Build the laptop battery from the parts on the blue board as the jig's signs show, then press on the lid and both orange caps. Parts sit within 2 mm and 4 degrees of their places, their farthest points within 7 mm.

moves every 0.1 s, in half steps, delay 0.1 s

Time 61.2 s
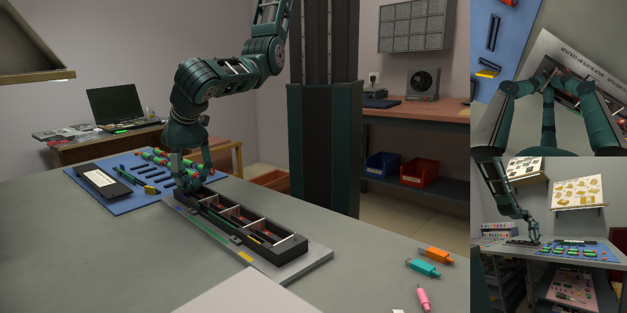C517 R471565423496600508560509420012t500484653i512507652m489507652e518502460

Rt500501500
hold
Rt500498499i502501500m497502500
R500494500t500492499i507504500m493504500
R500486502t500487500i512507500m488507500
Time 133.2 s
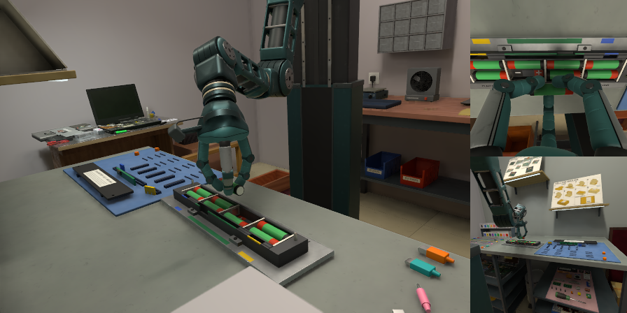C517 R495559394500600501490499600019t500484650i513508650m480512653e525516469

R530522461
R512520483498502500500
R502514496
R498508502
hold
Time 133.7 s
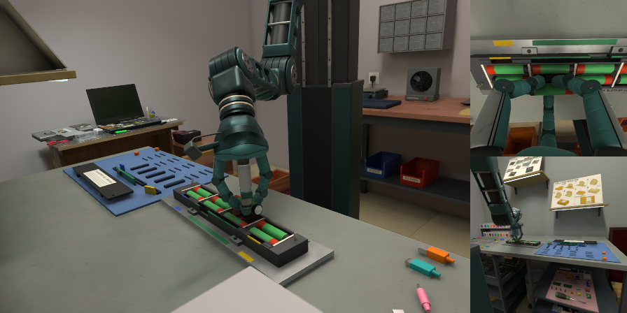C517 R501564386500600500491500600019t500484650i513508650m480512653e527514464

hold
hold
R500504500
R500508502500502500500
R500506502
R500504500
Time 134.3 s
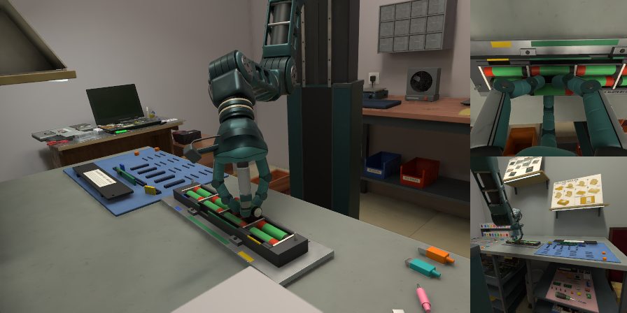C517 R501565387500600500492500600019t500484650i513508650m480512653e527515464

hold
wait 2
Rt500502499i496498498m511493495
R498498500t500498500i501501500m506496497
Rt500492502i507504502m500500499
R500498502t500491502i509505502m498501500
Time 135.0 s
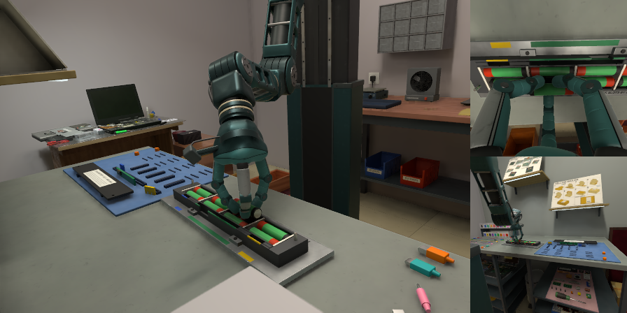C517 R500565387500600500492500600023t500482651i515509651m479512653e527514464

Rt500491502i509505502
Rt500496501i505503501
Rt500499500i501501500
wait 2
R500496500
R502492498
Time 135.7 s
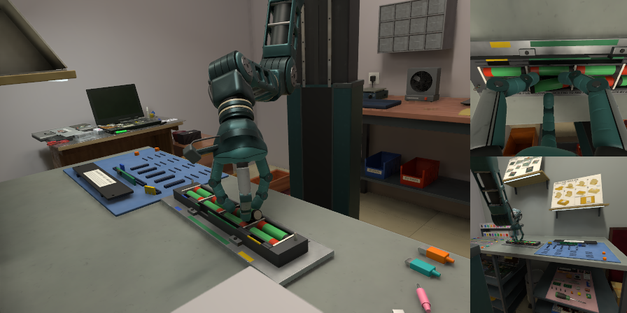C517 R500565387500600500492500600035t500474652i522513652m478513653e527515464

R512490497
R524490496
R530494497
R528498497
R516502498
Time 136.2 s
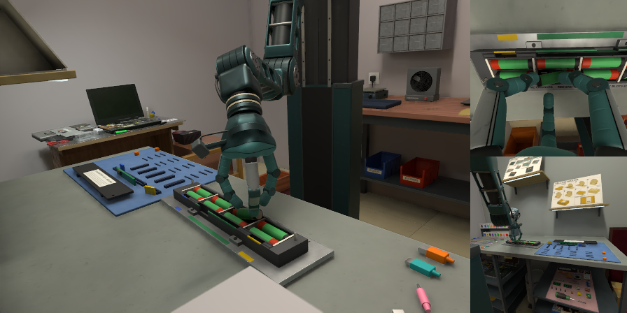C517 R506563386500600500492500600035t500474652i522513652m478513653e529515464

R506504499
R498504504
R495502506
R495502506i500500501
R498500504
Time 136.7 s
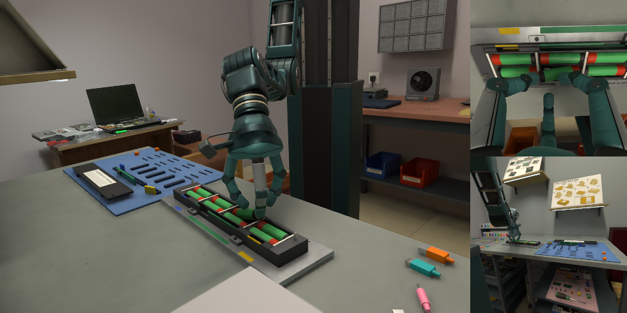C517 R507564386500600500492500600034t500474652i522513652m478513653e529515465

hold
R498500502
R498500504
R498500504
hold
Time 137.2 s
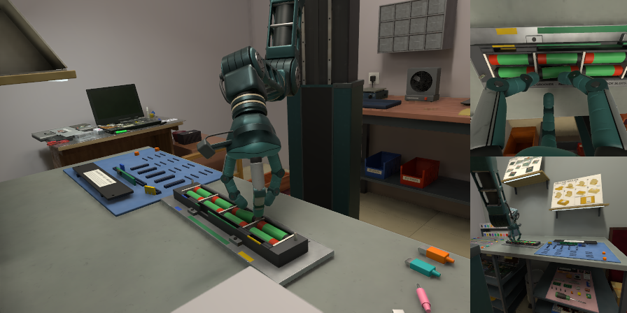C517 R506564387500600500492500600035t500474652i522513653m478513653e529516466

R500500502
R500498502
R500496500
R500492498
R500490500
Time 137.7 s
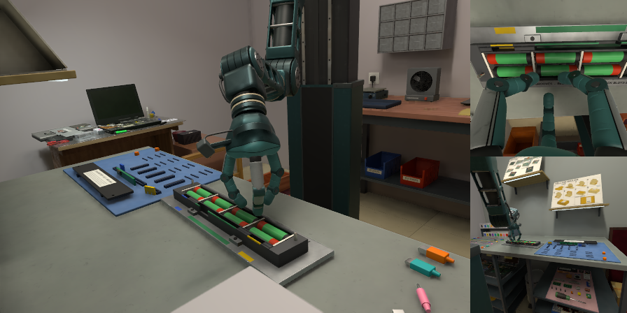C517 R506563388500600500492500600035t500474652i522513653m478513653e529516466

R500490500
R500492502
hold
R498498500
hold
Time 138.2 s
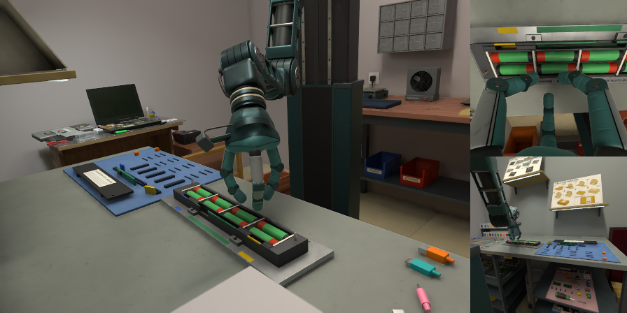C517 R506561388500600500492500600035t500474652i522513653m478513653e529516465

hold
hold
R491496509500504500500t500502500i499499499m501500500
R478492518500508500500t500506498i491495496m508495497
R458492534500512500500t500502500i497498500m502499500
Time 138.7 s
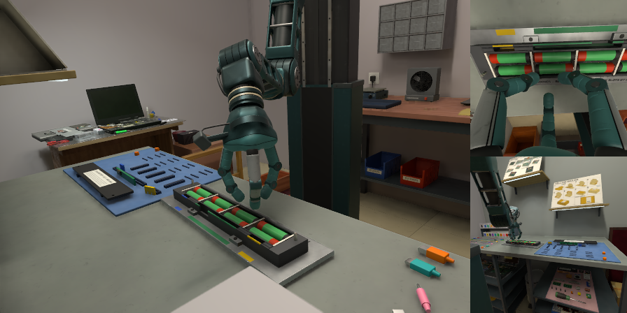C517 R503560389500600500495500600030t500476652i520512652m480512652e528516466

R441492546500518500500t500503499i495497498m505497498
R430494555500522500500t500511496i488493494m513492494
R426498559502522500500t500501500i499499500m501499500
R426500559502522500500t500505498i493496497m507496497
R426500559500522500500t500494503i508505504m492505504
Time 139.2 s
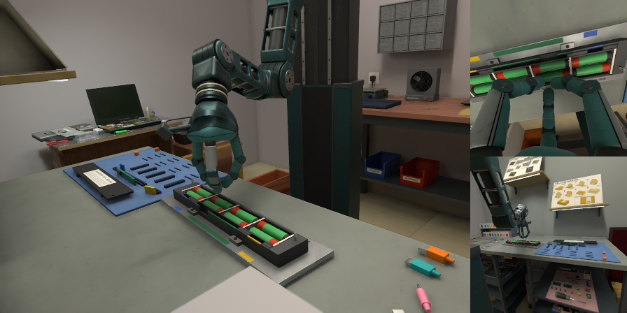C517 R487559403500600500512500599013t500483650i512507649m488507649e526517472

R424500561500522500500i507504503
R424500561502522502500
R424500559502522502500
R426500559500524500500
R426504559500524500500
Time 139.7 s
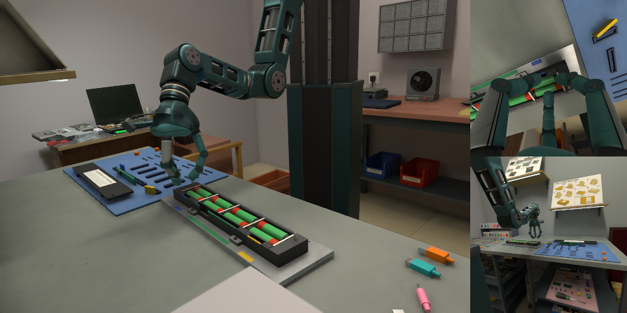C517 R464559421500600499535500594026t500478652i519511652m481511652e519518479

R426510559502522500500
R428520555502520502500
R435526550500518502500
R454526538500514500500
R472520523502510502500
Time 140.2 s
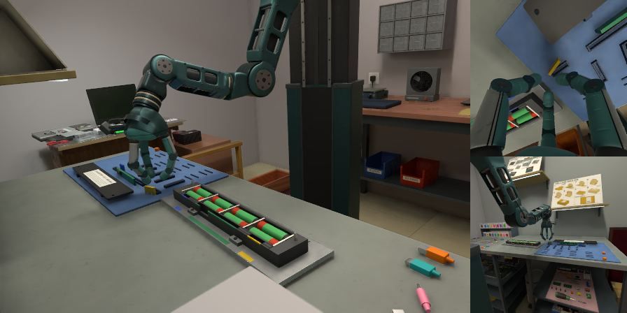C517 R446564436501600499552500586027t500478652i519511652m481511652e513516482

R487512511
hold
R502500500500500500500
hold
hold
hold
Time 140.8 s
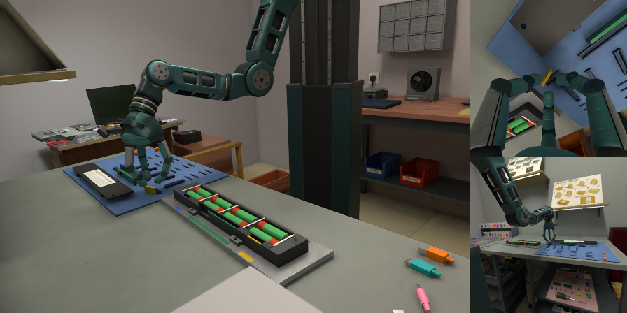C517 R445566437500600500554500584027t500478652i519511652m481511652e512516482

R500510500t500505500i496498500m504498500
R500520500
R500522500t500505500i496498500m504498500
R500516500t500505500i496498500m504498500
R500508500t500505500i496498500m504498500
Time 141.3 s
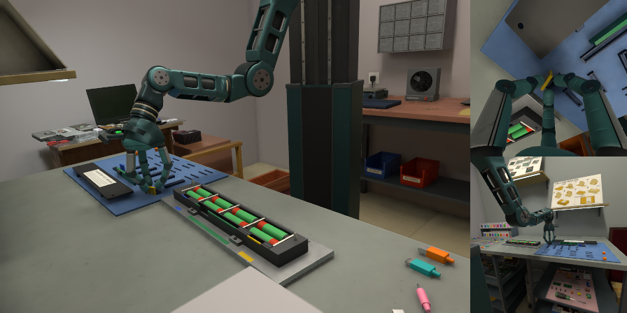C517 R445570437500600500554500584016t500484652i515509652m485508652e513516482

Rt500505500i496498500m504498500
Rt500505500i496498500m504497500
Rt500499500i496497500m505497500
Ri495497500m500500499
Rt500499499i494497499
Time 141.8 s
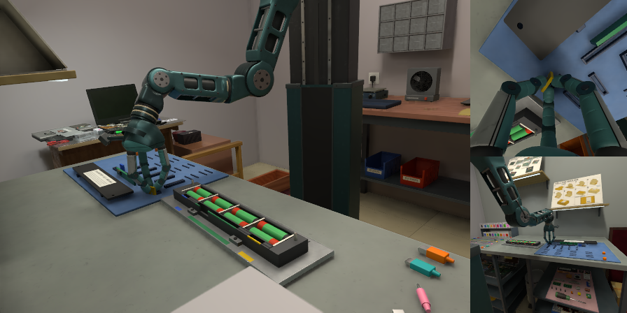C517 R445570437500600500554500584008t500486653i510506653m490506653e513516482

R500498500i494497499
R500486500t500505498i497498497m505497498
R502470498500498500500t500509496i494496495m510494496
R511458487500490500500
R525452470500478500500m506496497
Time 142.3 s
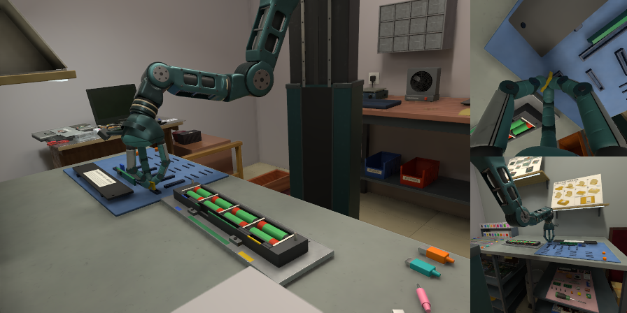C517 R445566437500600500552500585003t500487652i507504651m492505651e513516482

R546456446500460500500i495496497
R564466426500446500500i495496497
R573480417500436500500i495496497
R575490415498430500500i495495497m505496498
R570496419498428500500i496495497m505496497
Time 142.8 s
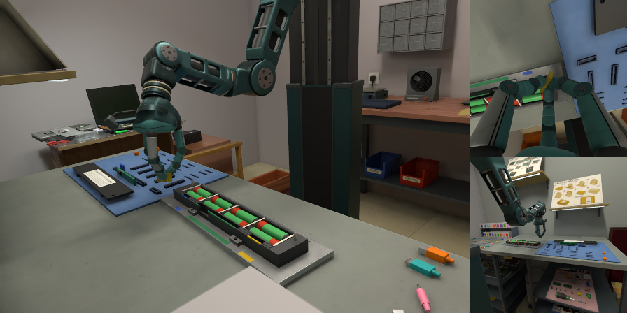C517 R460557419499600500508500600003t500487652i507504651m492504651e513515476

R566500424498428502500i496495497m505496497
R561500430498428502500i496495497m505496497
R557500433498428502500i496495497m505496497
R552500439496428502500i496494497m505495497
R550500443496428504500i497494497m505495497
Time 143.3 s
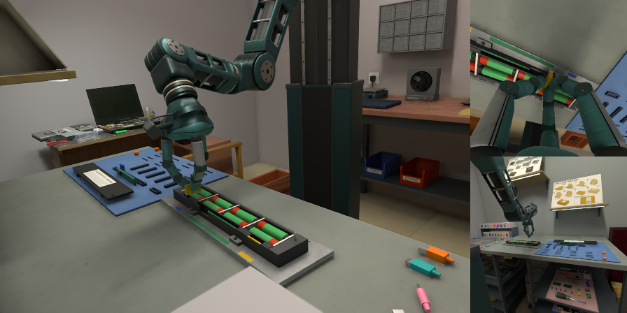C517 R477557399497600497442501582003t500487652i507504652m493504651e512511465

R546500446495428506500i497494497m504495497
R541500450495428506500i497494497m504495497
R537498453495428506500i497494497m504495497
R534498457495430508500i497494497m504495497
R532500461495430510500i497494497m504495497
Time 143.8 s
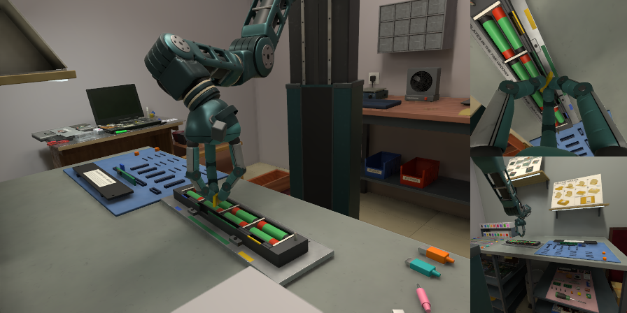C517 R489556384496599491403498526003t500487652i507504652m493504651e511502451

R530500465495428510500i497494498m504495497
R527498467495428512500i497494498m504495497
R523498468495430514500i497494497m504495497
R521500472497430514500i497494497m504495497
R521500474497430514500i497494497m504494497
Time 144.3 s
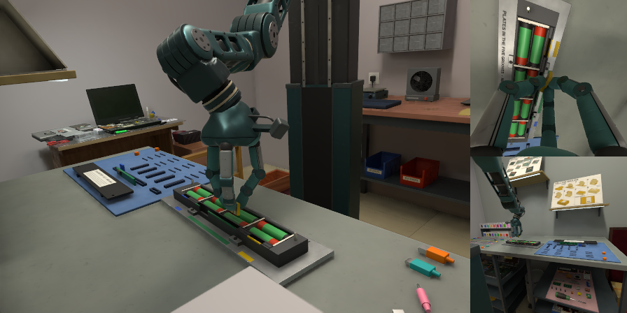C517 R497557374493598482413485454003t500487652i507504652m493504651e513489435

R518500476496430516500i497494497m504494497
R516500479498430518500i497494497m504494497
R514498483498430518500i497494497m504494497
R514498483500430518500i497494497m503494497
R514500485502430518500i497494498m503494497
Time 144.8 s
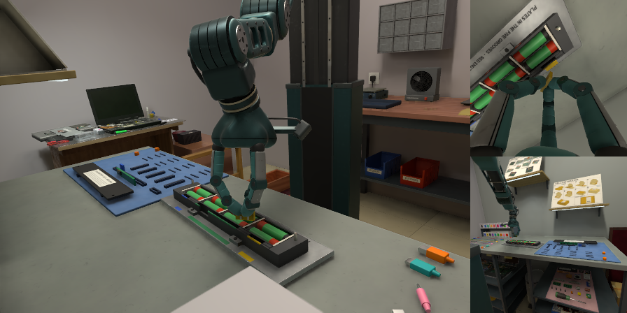C517 R501557369492597476457475413003t500487652i507504652m493504651e518483429

R511500487502430518500i497494498m503494497
R509500491504430519500i497494497m503494497
R507500493506430519500i497494497m503494497
R507500493508430517500i497494497m503494497
R507500495509432515500i497494497m503494497
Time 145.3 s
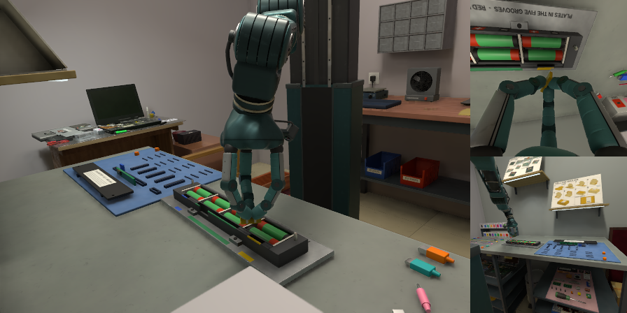C517 R503557366492596475526477406003t500487652i507504652m492504651e526482427

R506500499511432515500i497494497m503494497
R504500498513430515500i497494497m503494497
R504500498513430513500t501508496i497494497m503494497
R504500500513430511500t501508496i497494497m503494497
R502500502515430508500t501508497i497494498m503494498
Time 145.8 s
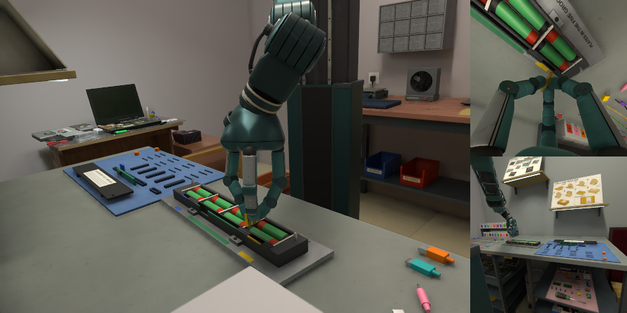C517 R505557365495598481581493441003t500487652i507504652m492504651e531488429

R502500502515430508500t501508497i497494498m503494498
R502500502516430506500t501508496i497494497m503494497
R502502504514430503500t501508496i497494497m503494497
R500502504512430501500t501508496i497494497m503494497
R500504504512430501500t501508496i497494497m503494497
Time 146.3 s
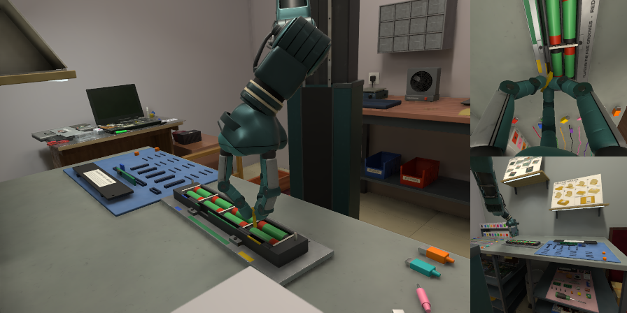C517 R505557366498600493600502504003t500487653i507504652m492504651e533495435

R500508502510432501500t501508496i497494497m503494497
R500514502506438501500t501508496i497494497m503494497
R500514500502454500500t501508496i497494497m503494497
R500516500502472500500t501508496i497494497m503494497
R500514500500486498500t501508496i497494497m503494497
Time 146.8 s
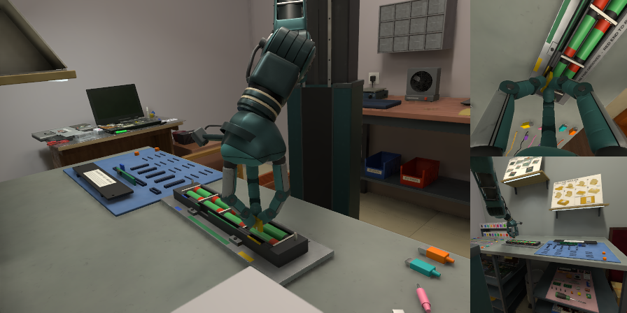C517 R505560366499600500583501555003t500487652i507504652m492504651e532501441

R500512502t501508496i497494497m503494498
Rt501508496i497494497m503494498
Rt501508497i497494498m503494498
Rt501508496i497494497m503494497
Rt501508496i497494497m503494497
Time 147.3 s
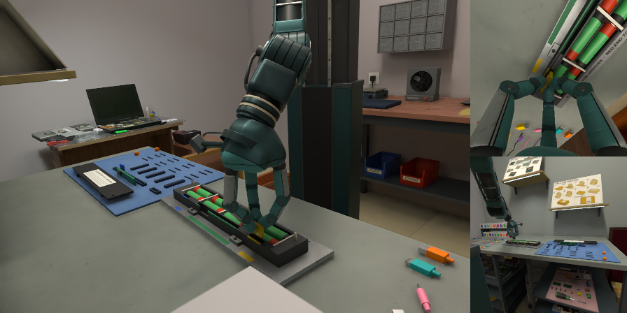C517 R505562367500600500581500559003t500487653i507504652m492504651e532502442

R502502500t501508496i496494497m503494497
R502508500500502500500t501508496i497494497m503494497
R502516500500504500500t501508496i497494497m503494497
R500516500t501508496i497494497m503494497
R500512500t501508496i497494497m503494497
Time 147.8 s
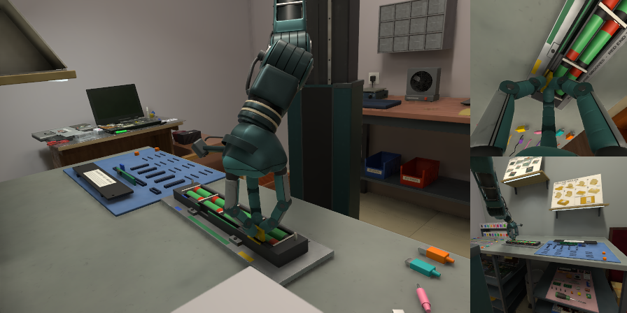C517 R506564367500600500582500557003t500487652i507504652m492504651e532502442

R500508500t501508496i496494497m502494498
R500506500t501508496i497494497m503494498
Rt501508497i497494498m503494498
Rt501508496i497494497m503494497
R500500500t501508496i497494497m503494497
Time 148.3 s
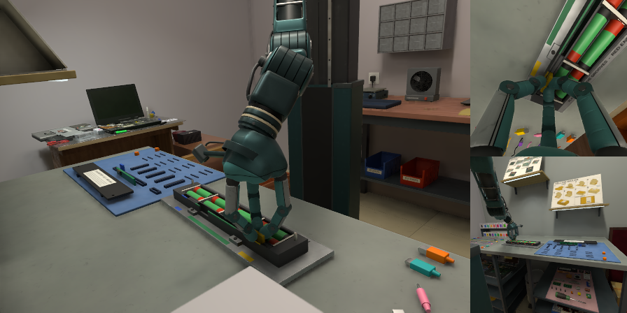C517 R506566367500600500582500557003t500487653i507504652m492504651e532501442

Rt501508496i497494497m503494497
Rt501506497i497496498m502495498
R500498500t500502499i499499499m501498499
Rt500499500i501500500m499500500
Rt500499500i501501500m499501500
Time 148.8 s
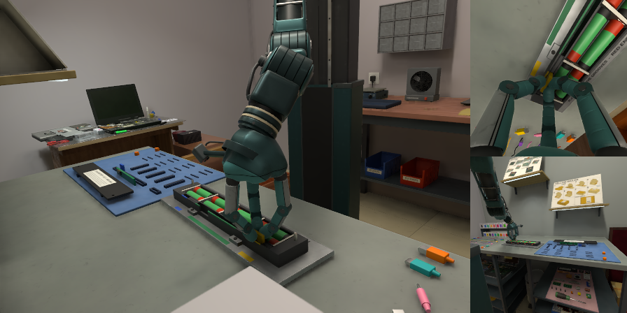C517 R506565367500600500582500557004t500486653i507504652m492505651e532501442

Rt500499500i502501500m498501500
Rt500498500i503501500m497501500
Rt500497499i503502500m497502500
hold
Rt500501500i503502501m498501501
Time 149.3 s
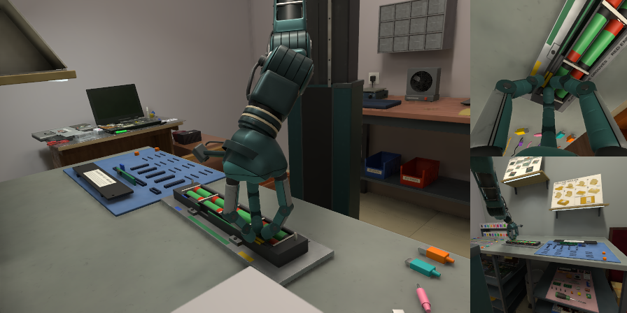C517 R506565367500600500582500557011t500483652i510506652m489506651e532501442

Rt500501500i503502501m498501501
R500496500t500496500i507504501m493504501
R500488500i507504500
R495482506500502500500
R484480519502506500500t500498500
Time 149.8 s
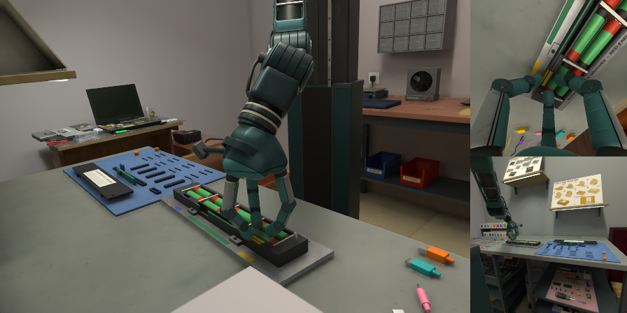C517 R506564367500600499582500557024t500479652i517510652m483510652e532501442

R466480539502512500500
R444480561500518500500
R428486581500522500500
R419492590500526500500
R416498594500528500500
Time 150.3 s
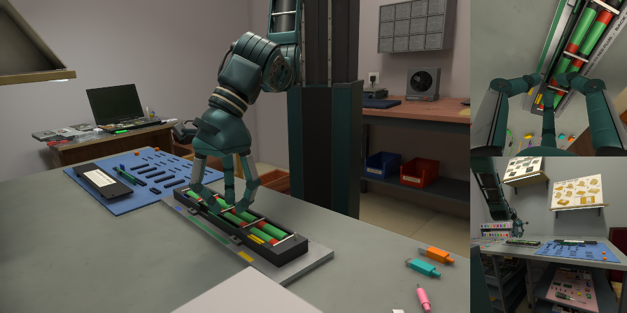C517 R492559382500600500590500543027t500478652i519511652m481511652e528508451

R416500594502528500500
R416500594502528500500
R414500594502528500500
R414500594502528502500
R414500594500528502500
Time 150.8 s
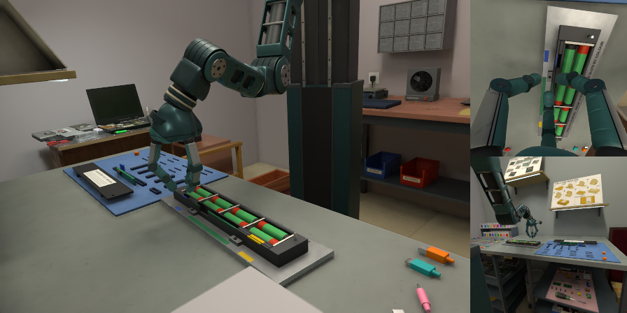C517 R469559409500600500598500518027t500478652i519511652m481511652e522514465

R416500594500528500500
R416500594502526500500
R414500592502526500500
R414500592502528502500
R416502594502528502500
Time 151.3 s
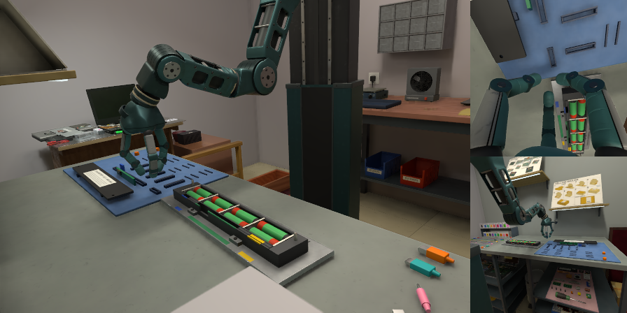C517 R445559435501600500600499491027t500478652i519511652m481511652e514515473

R416508594500528500500
R416514592500528500500
R421522587502526502500
R435524572502520502500
R457524550500514502500
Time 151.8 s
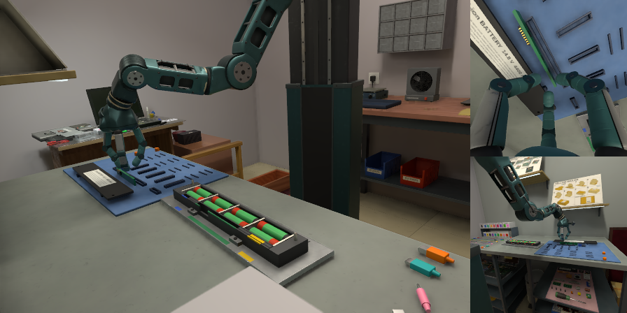C517 R423563460501600500594499466027t500478652i519511652m481511652e501510479

R475518528500508502500
hold
hold
R502500498
hold
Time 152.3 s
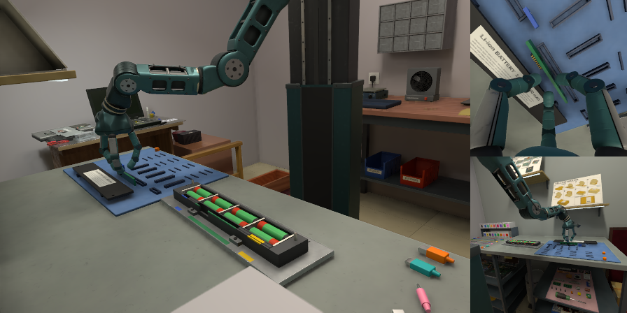C517 R418566466500600500592500461027t500478652i519511652m481511652e497508481

R500506500t500505500i496498500m504498500
R500516500
R500520500t500505500i496498500m504498500
R500518500t500505500i496498500m504497500
R500512500t500505500i496498500m504497500
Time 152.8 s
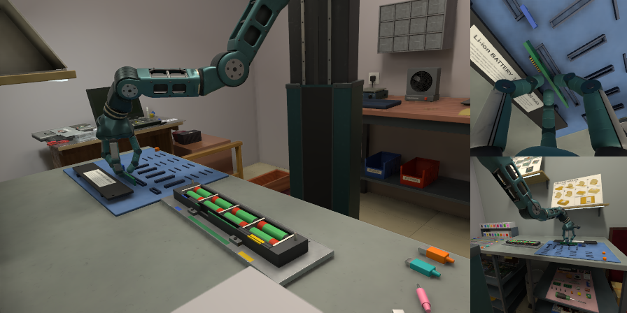C517 R418570466500600500592500462017t500484652i515509652m486508653e497508481

R500506500t500505500i496498500m504497500
Rt500505500i496498500m505497500
Rt500505500i496498500m505497500
Rt500500499i500500499m505497500
Rt500499499i500500499m506497499
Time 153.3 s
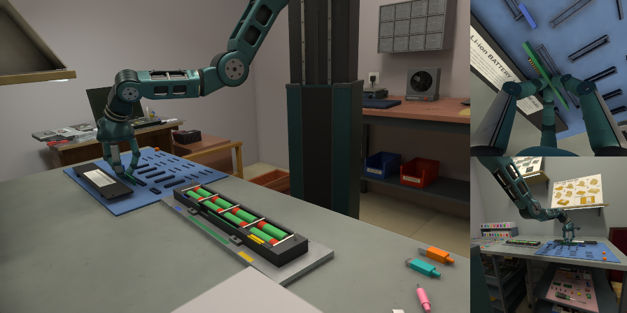C517 R418570466500600500592500462006t500490653i512507653m491505653e497508481

Rt500503498i495497497m504498497
R500494500t500507498i490494496m507496495
R500478500t500508497i489494495m507496494
R507464495
R518456484
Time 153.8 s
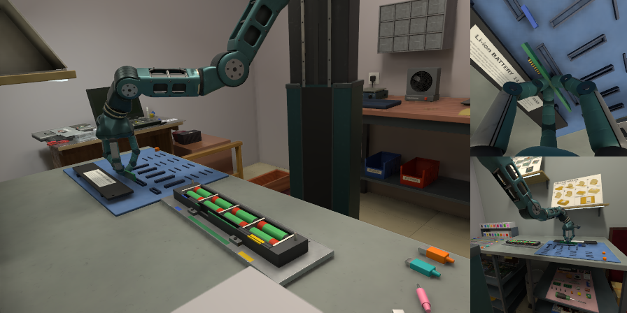C517 R418567465500600500592500461003t500492652i512507653m494504652e497508481

R534454463m507496496
R554458439
R572470423
R581484412500502498500
R586496408
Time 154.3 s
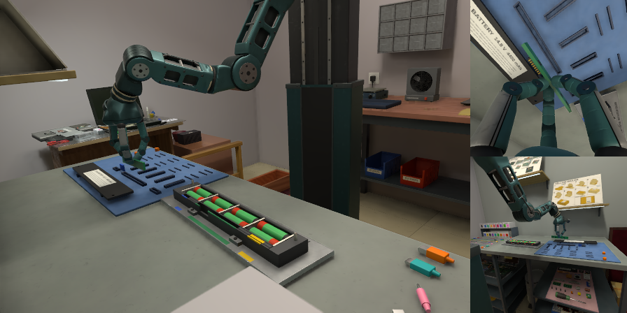C517 R435557448500600500592500461003t500492651i512507653m494504652e506512475

R584498408
R584500408
R584500408500502500500
R584500408
R584500408
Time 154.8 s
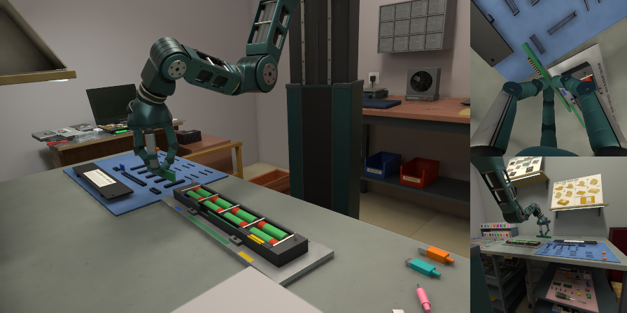C517 R455556425499600500592501460003t500492651i512507653m494504652e514512467

R586502408
R584504408
R581506410
R577510415
R565514430498502498500
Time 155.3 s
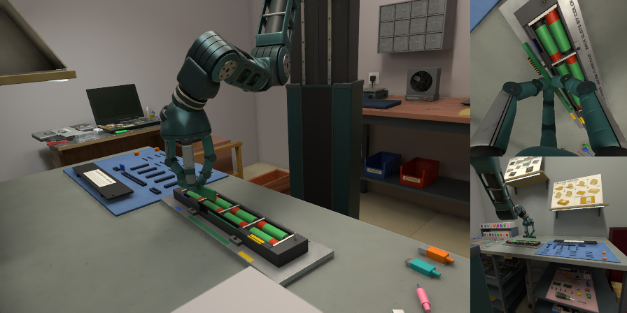C517 R480558397499600500592501460003t500492651i512507653m494504652e522506450

R545516452
R525514472
R509512489
R500510498
hold
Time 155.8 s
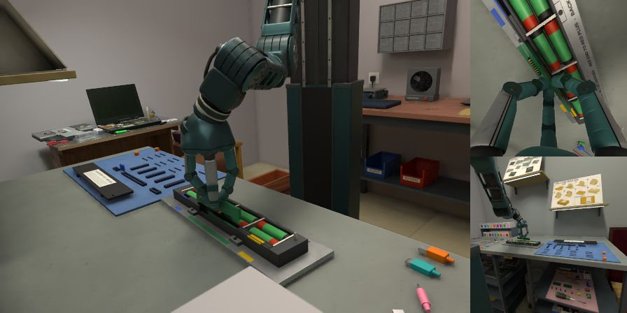C517 R487562390500600500591500459003t500492651i512507653m494504652e524503445

hold
hold
hold
R500502502500502500500
R498504502500506500500
R498508500
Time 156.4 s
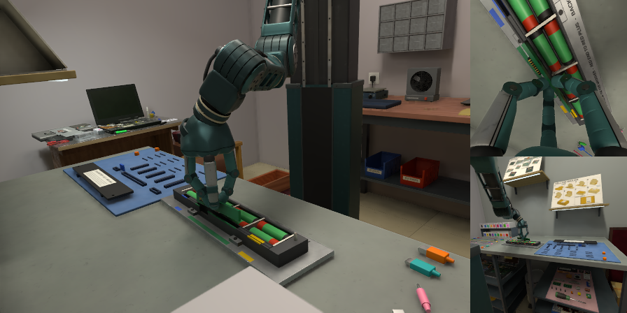C517 R487562390500600500591500458003t500492651i512507653m494504652e524503445

R498510500
R500512500
R500510500
R500506500
R500504500
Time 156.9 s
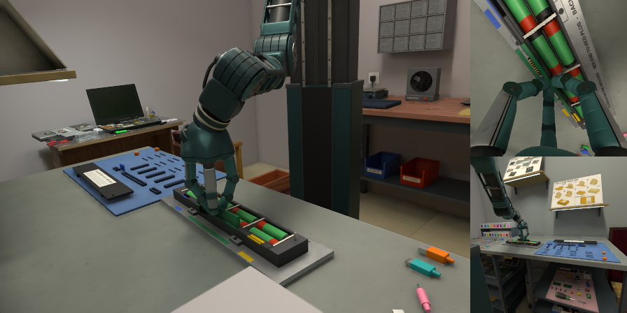C517 R487565390500600500590500457003t500492651i512507653m494504652e524502445

hold
hold
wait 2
R500500502
hold
hold
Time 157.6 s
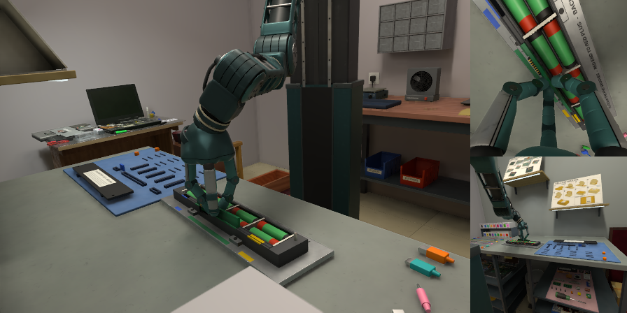C517 R487566390500600500590500457003t500492651i512507653m494504652e524502445

hold
hold
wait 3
R500496502
R500492502
R502486500
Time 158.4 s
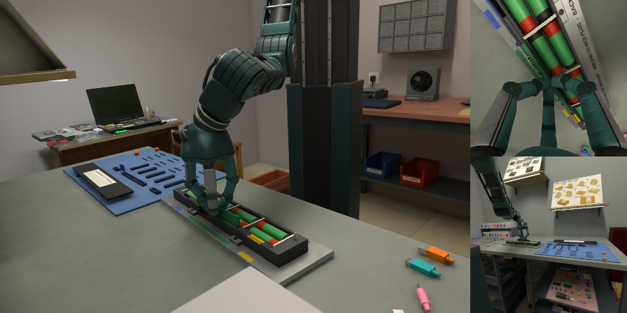C517 R487565390500600500590500457003t500492651i512507653m494504652e524502445

R502484498
R500488498
R500494500
hold
hold
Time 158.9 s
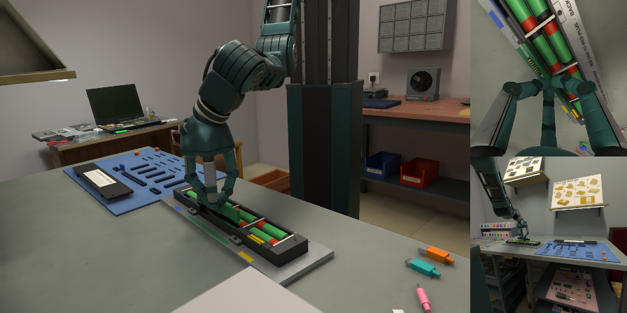C517 R487562390500600500590500457003t500492651i512507653m494504652e524502445

R500506500
R500512502
R500514502
R500512502
R500508500
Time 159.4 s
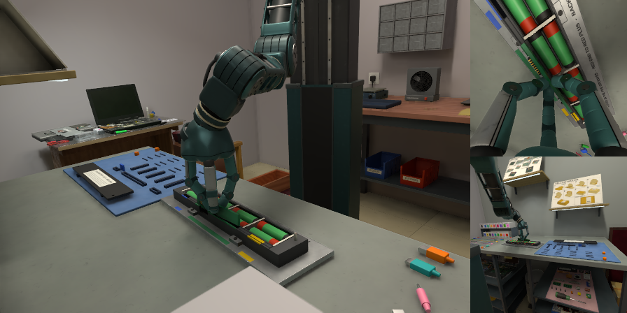C517 R487565390500600500590500457003t500492651i512507653m494504652e524502445

R500506500
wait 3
Rt500504498i491495495m506497496
R500498500t500499499i496497497m500500498
Rt500494500i501500499m495503500
Rt500492501i502501500m493504501
